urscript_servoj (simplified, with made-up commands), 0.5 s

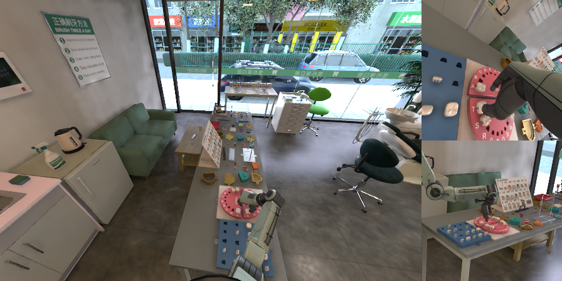R joints 30 22 76 37 -88 -89, 617 -169 74, 13 -8 -99, 52 85 0, 25, tips 20 25 148, 20 87 150, 8 52 89, -13 49 80. Torso joints 819. Base. Head 5 36. Camera 117 7 939, 81 7 -59, 8 -100 0
servoj([0.5261, 0.3834, 1.3250, 0.6460, -1.5427, -1.5610])
rq_move(199)
set_thumb([0.020, 0.025, 0.148])
set_index([0.020, 0.087, 0.150])
set_middle([0.008, 0.052, 0.089])
set_ring([-0.013, 0.049, 0.080])
set_torso([0.819])
set_base([0.000, 0.000, 0.0000])
set_head([0.0849, 0.6265])

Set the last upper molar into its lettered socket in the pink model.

servoj([0.6156, 0.3647, 1.3033, 0.6708, -1.7802, -1.9977])
set_middle([0.007, 0.053, 0.089])
set_base([0.000, 0.000, -0.0005])
